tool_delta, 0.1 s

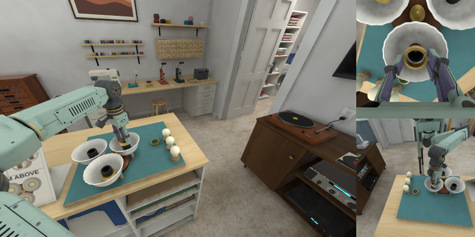R -262 394 437, 1 100 0, -80 1 60, 49. Base. Camera 529, 0 54 84, 100 0 0

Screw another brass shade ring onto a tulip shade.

R500501505499501500491 B500500500
